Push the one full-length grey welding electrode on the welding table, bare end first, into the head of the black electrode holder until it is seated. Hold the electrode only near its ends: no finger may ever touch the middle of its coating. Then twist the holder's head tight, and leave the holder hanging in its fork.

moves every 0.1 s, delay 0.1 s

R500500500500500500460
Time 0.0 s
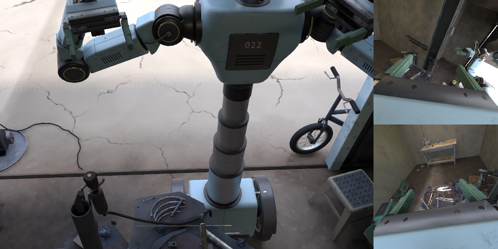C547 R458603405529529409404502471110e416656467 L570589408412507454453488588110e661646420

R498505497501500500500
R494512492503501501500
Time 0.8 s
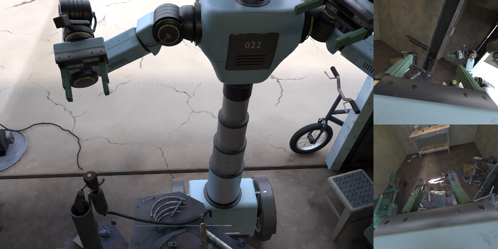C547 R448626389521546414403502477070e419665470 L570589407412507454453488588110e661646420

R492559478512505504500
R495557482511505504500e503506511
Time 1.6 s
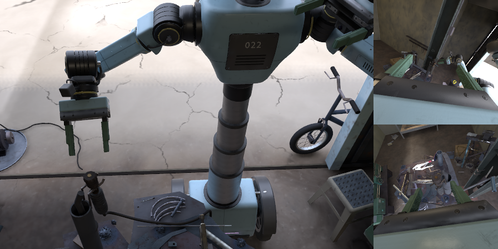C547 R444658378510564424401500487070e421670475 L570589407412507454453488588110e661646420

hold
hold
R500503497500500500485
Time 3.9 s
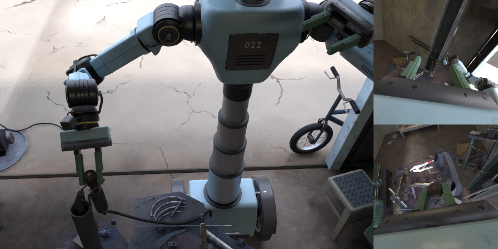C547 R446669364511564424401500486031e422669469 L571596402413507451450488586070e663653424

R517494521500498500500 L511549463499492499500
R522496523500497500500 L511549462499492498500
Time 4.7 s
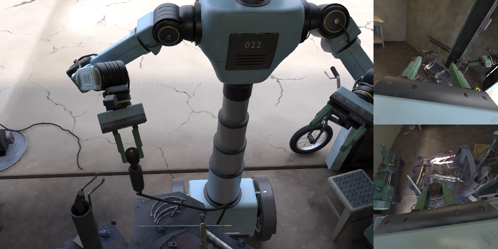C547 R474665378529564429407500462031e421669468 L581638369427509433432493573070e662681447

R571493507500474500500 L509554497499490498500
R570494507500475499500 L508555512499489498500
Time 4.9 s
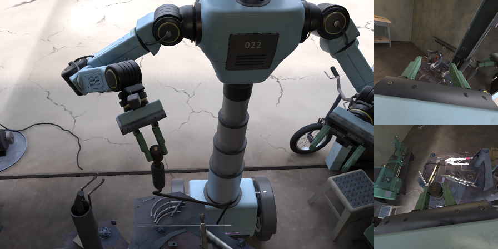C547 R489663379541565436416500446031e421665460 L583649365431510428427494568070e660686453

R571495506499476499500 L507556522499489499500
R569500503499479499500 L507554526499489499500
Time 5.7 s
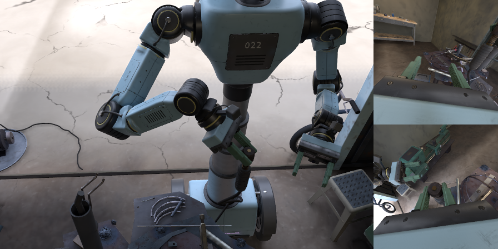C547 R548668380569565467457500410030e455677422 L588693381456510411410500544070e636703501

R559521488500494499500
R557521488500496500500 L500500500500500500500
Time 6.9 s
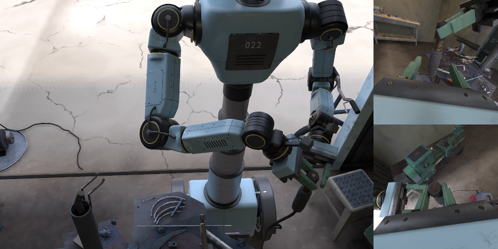C547 R586682372572565476469500405030e485680413 L589696383458510410410500543070e633703504

hold
hold
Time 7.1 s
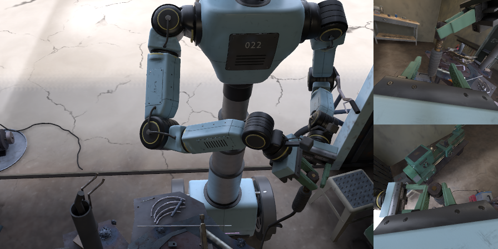C547 R586682372572565476469500405030e485680413 L589696383457510410410500543070e633703504

hold
hold
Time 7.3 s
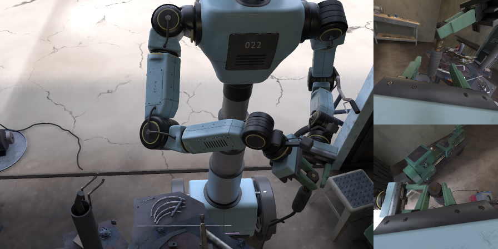C547 R586682372572565476469500405030e485680413 L589696383457510410410500543070e633703504

hold
hold
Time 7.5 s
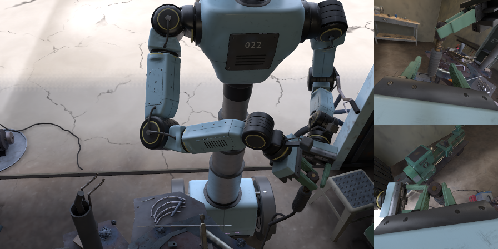C547 R586682372572565476469500405030e485680413 L589696383457510410410500543070e633703504

hold
hold
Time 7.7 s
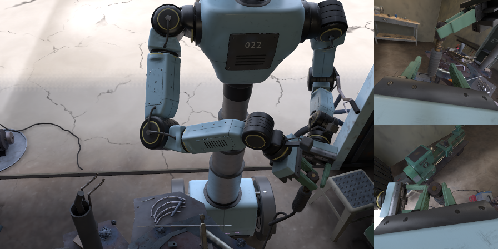C547 R586682372573565476469500405030e486680414 L589696383457510410410500543070e633703504

hold
hold
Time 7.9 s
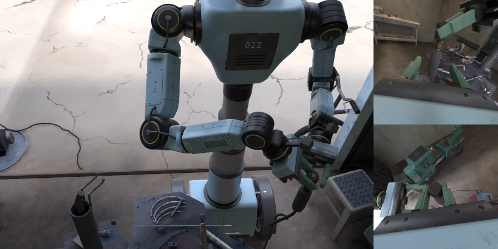C547 R586682372573565476469500405030e486680414 L589696383457510410410500543070e633703504

hold
hold
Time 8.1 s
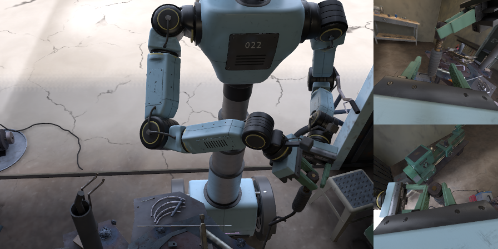C547 R586682372573565476469500405030e486680414 L589696383457510410410500543070e633703504

hold
hold
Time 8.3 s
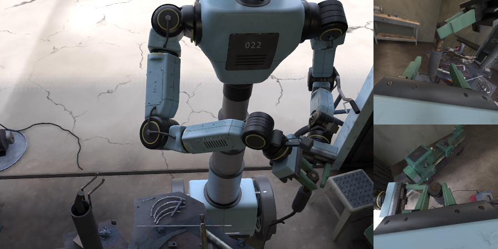C547 R586682372572565476469500405030e486680414 L589696383457510410410500543070e633703504

hold
hold
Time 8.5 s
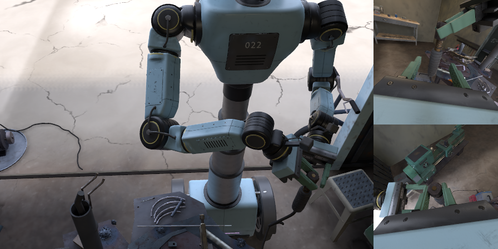C547 R586682372572565476469500405030e485680414 L589696383457510410410500543070e633703504

hold
hold
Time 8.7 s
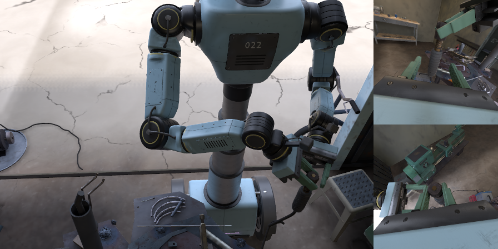C547 R586682372572565476469500405030e485680414 L589696383457510410410500543070e633703504

hold
hold
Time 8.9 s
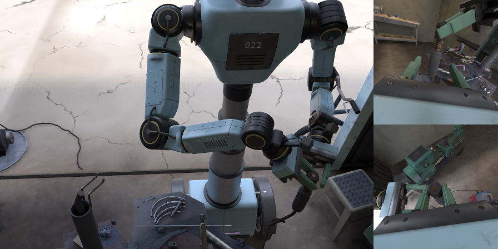C547 R586682372572565476469500405030e485680414 L589696383457510410410500543070e633703504

hold
hold
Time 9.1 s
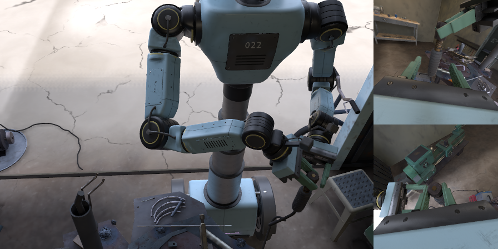C547 R586682372572565476469500405030e485680414 L589696383457510410410500543070e633703504

hold
L497500494500500500485e489505495
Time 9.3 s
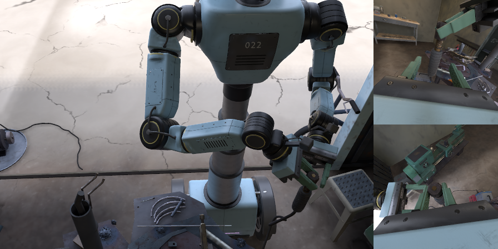C547 R586682372572565476469500405030e485680414 L589696383457510410410500543070e633703504

L494500486500499500500e480509489
L490500478e477511480
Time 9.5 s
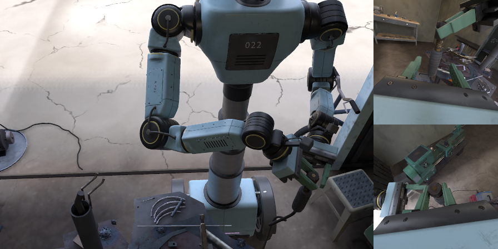C547 R586682372572565476469500405030e485680413 L588697382457510410410500543070e632704503

L488500473501499501495
L489501474
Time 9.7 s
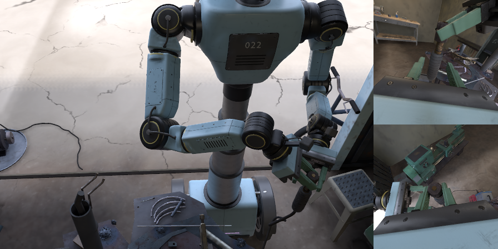C547 R586682372572565476469500405030e486680414 L586696377458510410409500542055e627706499

L491501480
L493501486
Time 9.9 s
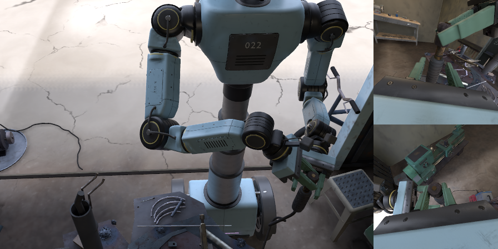C547 R586682372572565476469500405030e486680413 L584696371458510410409499542050e622708493

L496501491500500500460
L498501496500500500460
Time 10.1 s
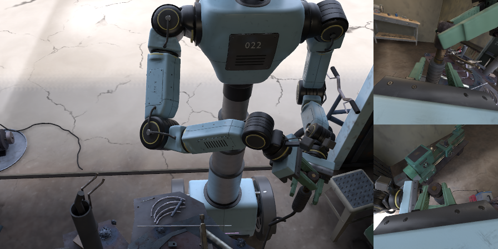C547 R586682372572565476469500405030e486680413 L582697368458510410409499542050e621709490

L500500499500500500463
hold
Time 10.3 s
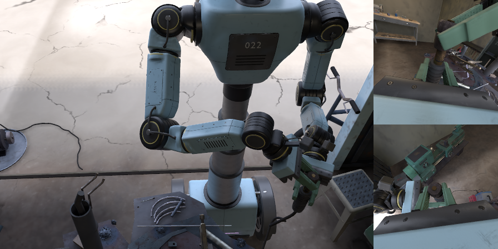C547 R586682372573564476469500405031e485680413 L581697367458510410409499542033e620709489

R500500501500500500525
L500500500
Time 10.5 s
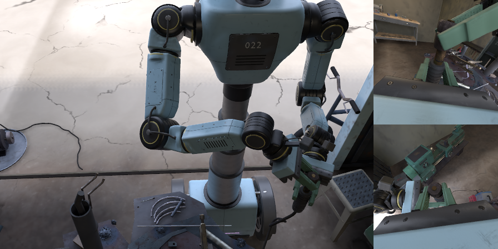C547 R586682372573564476469500405030e485680413 L582697367458510410409499542033e620709489

hold
hold
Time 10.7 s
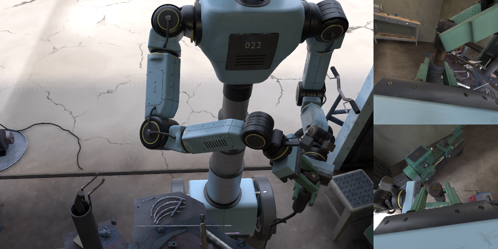C547 R586682372573564476469499405051e486680414 L582697367458511410409499542033e620709489

R499500500
R495499501
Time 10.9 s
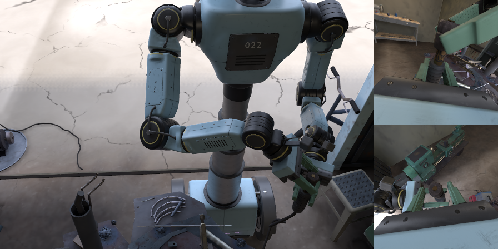C547 R586682372573564476469500405055e485680414 L582697367458510410409499542033e620709489

R489497503500500500490e493503503
R480500506500499502500
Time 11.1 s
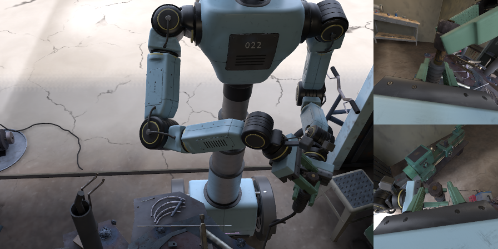C547 R586682372573564476469500405055e485680414 L582697367458510410409499542033e620709489

R473506508499499506500
R466519507497498512500
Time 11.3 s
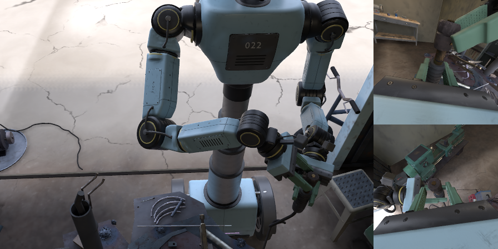C547 R582681373572565476469499405045e482680415 L582697367458510410409499542033e620709489

R463532506496497517500
R462541505495497520500
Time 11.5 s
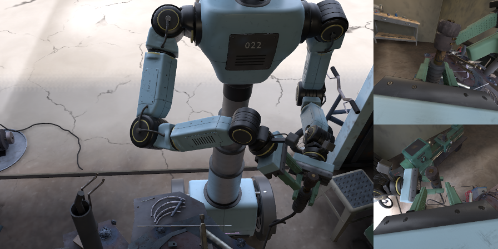C547 R575685375567570476470495405045e477680415 L582697367458510410409499542033e620709489

R461546504494497522482
R460548504494497523500
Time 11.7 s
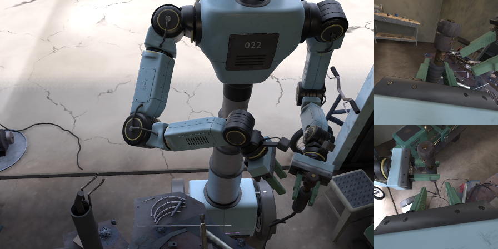C547 R566693376557578474474487404045e472680416 L582697367458510410409499542033e620709489

R460548504494497523500
R461547504494496523500
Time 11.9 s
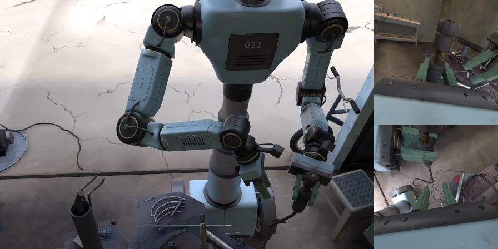C547 R558704377543586472479479405027e467679418 L582697367458510410409499542033e620709489

R461546504495496523500
R463543503495497522500
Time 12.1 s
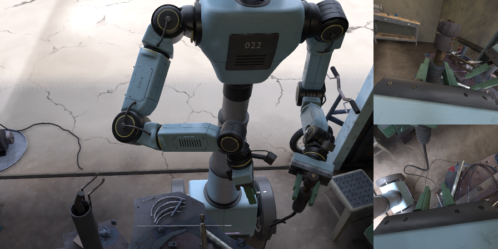C547 R549714378529591469486472405027e464679419 L581697367458510410409499542033e620709489

R467539503495498520500
R476528502496498514500
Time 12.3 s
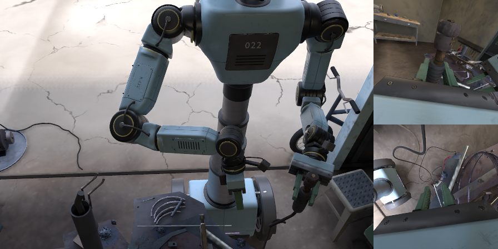C547 R541723379514593466494467406027e462680420 L582697367458510410409499542033e620709489

R484518502498499509500
R492508501499500505500
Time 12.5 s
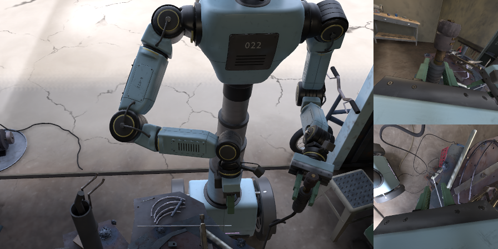C547 R535730379504593463499463407027e462680421 L582697367458510410409499542033e620709489

hold
hold
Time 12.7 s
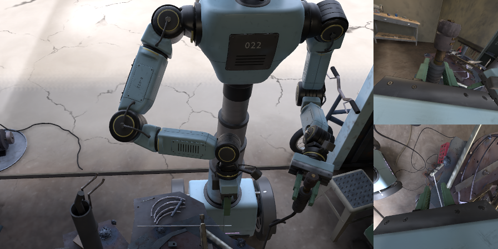C547 R533732379500593463501463407027e461681422 L581697367458510410409499542033e620709489

hold
R500500500
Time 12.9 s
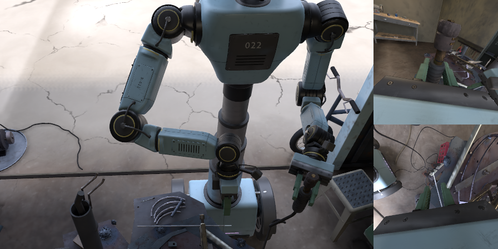C547 R533732379500593463501463407027e462681421 L582697367458510410409499542033e620709489

R500504498500500500492
R500511496
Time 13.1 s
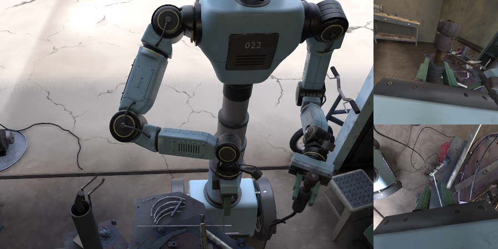C547 R533732379500593463501463407027e462681421 L581697367458510410409499542033e620709489

R500519494
R500527492
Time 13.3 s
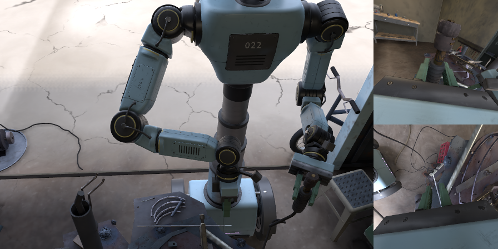C547 R533735378500593463501463407019e462681422 L582697367458510410409499542033e620709489

R500530491500499499500
R500527491
